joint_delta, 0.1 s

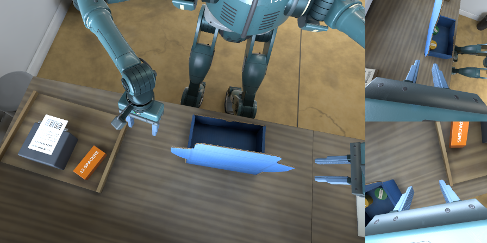R joints 114 46 -107 93 -83 83 -126, 532 -251 126, 20 -2 -98, -16 -99 -1, 66. L joints 106 35 -90 49 128 -96 -68, 584 220 223, -2 -57 -82, -100 -1 4, 32. Torso joints 243. Base. Camera 758 -103 828, -35 -5 -93, -19 98 2

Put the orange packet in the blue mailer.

R486500498413490503448503
